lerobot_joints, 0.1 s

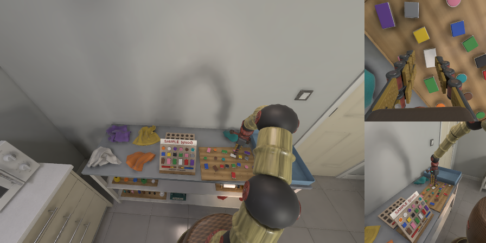R joints 35 27 35 78 1 40 99, 540 -354 876, 0 0 -100, -72 70 0, 34. Torso joints 246. Base. Camera 59 169 1743, 70 -16 -69, -22 -98 0
{"j1.pos": 35.0, "j2.pos": 26.9, "j3.pos": 34.8, "j4.pos": 78.4, "j5.pos": 0.5, "j6.pos": 39.6, "j7.pos": 98.8, "grip.pos": 26, "t1.pos": 246.5, "forward.pos": 0.0, "left.pos": 0.0, "turn_left.pos": 0.0}

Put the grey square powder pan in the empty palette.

{"j1.pos": 39.5, "j2.pos": 27.8, "j3.pos": 34.5, "j4.pos": 77.5, "j5.pos": -0.1, "j6.pos": 39.8, "j7.pos": 97.8, "grip.pos": 26, "t1.pos": 246.5, "forward.pos": 0.0, "left.pos": 0.0, "turn_left.pos": 0.0}
